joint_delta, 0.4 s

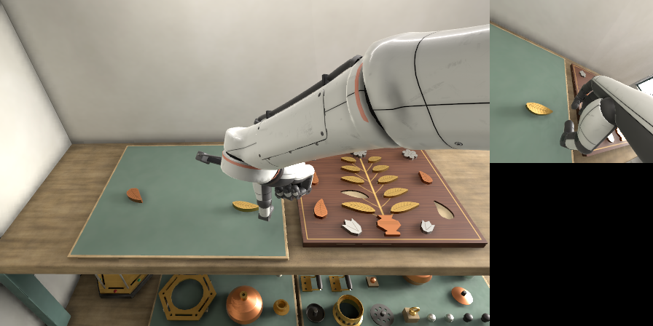R joints -48 6 126 -66 52 86, 465 273 45, -1 -4 -100, 96 -28 0, 18, tips 24 39 155, 25 94 156, 9 62 105, -14 57 93, -31 56 84. Torso joints 377. Base. Camera -35 213 605, 74 19 -65, 22 -97 -4

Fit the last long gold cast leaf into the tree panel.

R473548460502406495499t500499500i500500500m500500500r500500500l500500500 B500500500
